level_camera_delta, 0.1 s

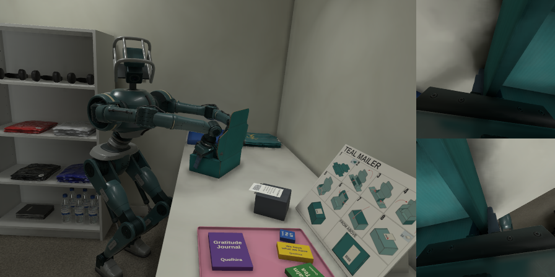R -21 465 1256, -31 93 18, -51 0 -86, 10. L 102 481 1462, -25 96 15, -50 0 -86, 9. Base. Camera 502, 2 25 97, 100 -7 0

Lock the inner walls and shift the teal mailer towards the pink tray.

R498523499500500501497 L496517503504500508497 B500500500
